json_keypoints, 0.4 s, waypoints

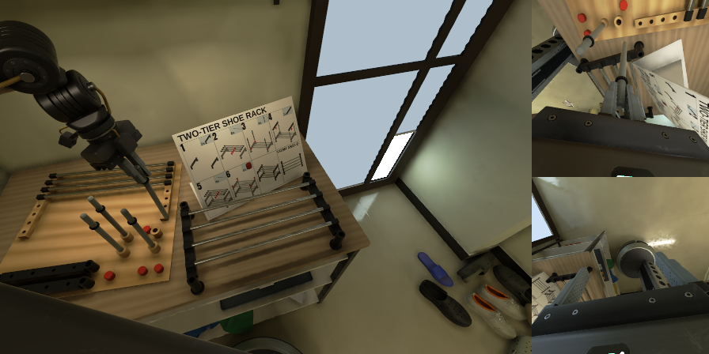R 382 -419 394, 0 0 -100, -84 -54 0, 110. L 425 391 276, 0 -28 -96, 100 -1 0, 13. Head 13 49. Camera 126 18 705, 64 14 -76, 22 -98 0
{"right": {"points": [382.2, -418.8, 514.2, 437.2, -383.9, 394.2, 327.6, -453.9, 394.2]}, "left": {"points": [425.7, 423.9, 391.4, 441.7, 390.5, 276.1, 409.1, 390.8, 276.1]}, "head": [0.221, 0.861]}

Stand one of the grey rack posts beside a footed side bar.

{"right": {"points": [382.3, -419.4, 514.1, 437.2, -384.3, 394.2, 327.7, -454.4, 394.0]}, "left": {"points": [514.5, 290.6, 421.7, 526.5, 258.0, 306.3, 506.5, 256.8, 306.4]}}
